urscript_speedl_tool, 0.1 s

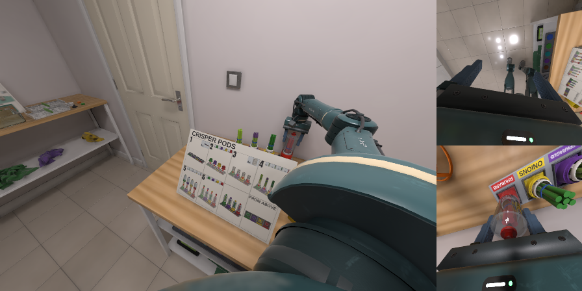R 379 425 626, 1 100 0, -85 1 53, 59. L -469 184 92, 0 100 0, 75 0 66, 110. Base. Head -41 36. Camera 569, 0 58 81, 100 0 0

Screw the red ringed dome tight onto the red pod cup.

speedl(in_tool([0.000, 0.000, 0.010, -0.01, 0.00, 0.33]), a=5) # right
rq_move(131) # right
speedl(in_tool([0.000, 0.000, 0.000, 0.00, 0.00, 0.00]), a=5) # left
rq_move(0) # left
set_base([0.000, 0.000, 0.00])
set_head([0.00, 0.00])
